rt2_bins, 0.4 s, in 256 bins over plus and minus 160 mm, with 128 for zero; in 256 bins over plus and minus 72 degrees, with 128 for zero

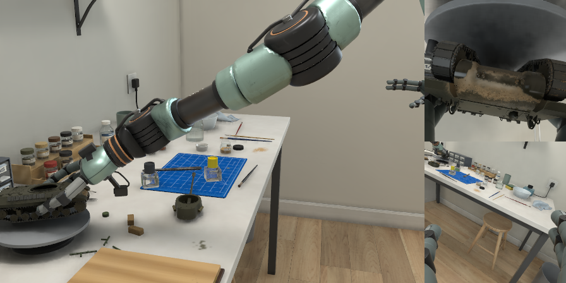R 499 -355 899, 36 92 -15, 90 -30 33, 126, tips 0 -75 146, 12 74 147, -12 74 147. L 348 870 831, 31 78 -54, -94 34 -4, 64, tips 0 41 145, 12 -35 146, -12 -47 147. Camera -452 976 1162, 83 -48 -28, -50 -86 0

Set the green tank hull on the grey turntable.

0 128 128 128 128 128 128 0 128 128 128 128 128 128 128 128 128 127 130 122 128 123 128 155 128 128 128 128 128 128 128 128 128
